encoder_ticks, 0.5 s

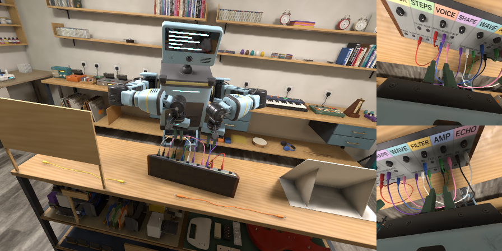R joints 114 24 -92 103 106 -88 -82, 408 -51 212, -15 6 -99, -34 -94 -1, 19. L joints 118 26 -99 92 106 -92 -134, 466 118 208, -15 7 -99, -33 -94 -1, 19. Torso joints 476. Base. Camera 1209 -111 719, -87 12 -47, 9 99 8
3348,2320,1001,3216,3256,1049,1119,19,3393,2342,918,3099,3259,996,521,19,476,0,0,2048

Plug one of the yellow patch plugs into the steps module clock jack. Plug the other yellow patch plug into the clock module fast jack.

3347,2326,1002,3218,3256,1049,1114,19,3392,2335,918,3093,3260,994,522,19,476,1,-10,2029
